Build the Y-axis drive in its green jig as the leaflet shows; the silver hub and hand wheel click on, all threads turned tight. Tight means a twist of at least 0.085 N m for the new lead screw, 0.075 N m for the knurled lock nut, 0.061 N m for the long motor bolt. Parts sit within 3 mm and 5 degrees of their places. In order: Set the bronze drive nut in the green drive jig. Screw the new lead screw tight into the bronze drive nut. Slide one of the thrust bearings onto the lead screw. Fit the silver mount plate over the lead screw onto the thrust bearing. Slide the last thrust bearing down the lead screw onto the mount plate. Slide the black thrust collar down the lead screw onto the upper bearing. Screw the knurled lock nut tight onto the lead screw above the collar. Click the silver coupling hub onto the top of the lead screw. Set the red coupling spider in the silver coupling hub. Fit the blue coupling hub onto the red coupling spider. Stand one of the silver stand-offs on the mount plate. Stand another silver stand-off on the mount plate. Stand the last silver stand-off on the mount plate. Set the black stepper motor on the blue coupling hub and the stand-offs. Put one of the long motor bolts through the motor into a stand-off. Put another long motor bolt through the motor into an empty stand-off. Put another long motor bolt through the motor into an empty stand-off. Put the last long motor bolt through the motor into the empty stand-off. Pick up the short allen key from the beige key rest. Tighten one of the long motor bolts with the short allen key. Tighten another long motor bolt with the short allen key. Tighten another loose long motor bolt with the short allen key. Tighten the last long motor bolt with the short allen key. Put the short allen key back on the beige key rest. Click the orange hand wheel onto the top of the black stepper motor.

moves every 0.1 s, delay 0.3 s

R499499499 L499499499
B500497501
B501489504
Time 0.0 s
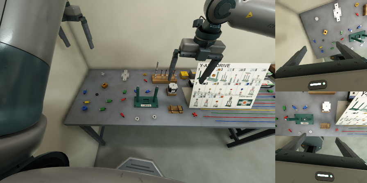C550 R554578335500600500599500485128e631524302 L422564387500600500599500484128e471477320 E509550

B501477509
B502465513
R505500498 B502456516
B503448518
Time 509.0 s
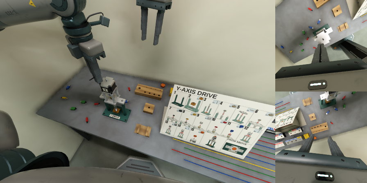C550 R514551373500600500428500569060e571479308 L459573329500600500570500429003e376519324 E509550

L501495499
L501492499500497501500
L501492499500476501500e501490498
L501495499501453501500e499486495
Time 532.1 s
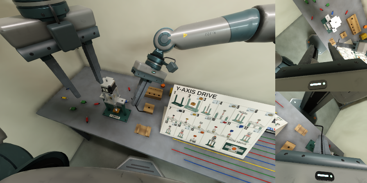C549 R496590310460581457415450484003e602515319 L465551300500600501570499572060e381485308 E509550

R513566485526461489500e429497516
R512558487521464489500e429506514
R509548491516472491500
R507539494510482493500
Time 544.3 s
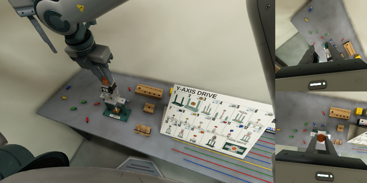C549 R466575333508597525595501469033e542482310 L421551357500600500570500572060e361512305 E509550

hold
hold
R501507498
R501504498
R501501498
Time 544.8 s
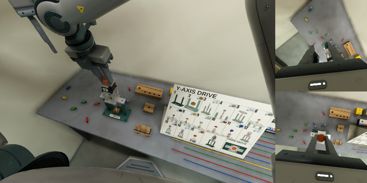C549 R466575333508596525595500469032e541482310 L421551357500600500570500572060e361512305 E509550

R501498498
R501497498
hold
hold
R501498497
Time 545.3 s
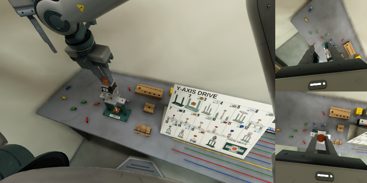C549 R466575333508597525595500469032e542482309 L421551357500600500570500572060e361512305 E509550

R501499498500500500512
hold
hold
hold
R501499499
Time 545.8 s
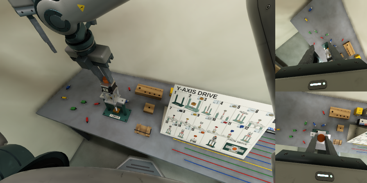C550 R466575332508597524595500469041e542482309 L421551356500600500570500572060e361512305 E509550

R501493499
R501484497
R503475494499500501500
R507471488498500501516
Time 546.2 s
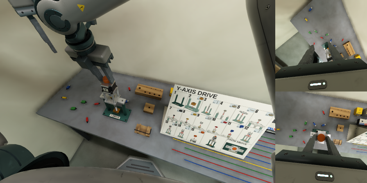C549 R466575332508597524595500469044e542482309 L421551357500600500570500572060e361512305 E509550

R515480474495500502500e518489495
R522492460492500502500
R528504446490500503500
R532509438488500504500
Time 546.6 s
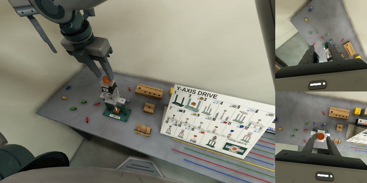C549 R467568331507597523595500469061e545480308 L421551357500600500570500572060e361512305 E509550

R533511437488500504500
R531511441488500503500e532503503
R525509454491500502500
R517506467493500501500
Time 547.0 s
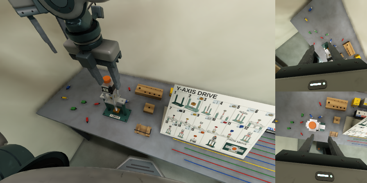C549 R474567318504599515595500469060e555477307 L421551357500600500570500572060e361512305 E509550

R509503481
hold
hold
hold
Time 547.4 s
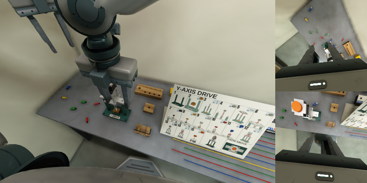C549 R484571298500600502595501469060e564477307 L421551357500600500570500572060e361512305 E509550

hold
hold
hold
hold
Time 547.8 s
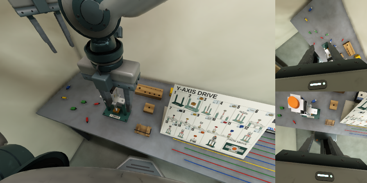C549 R485571296500600500595500469060e565478307 L421551357500600500570500572060e361512305 E509550

hold
hold
hold
hold
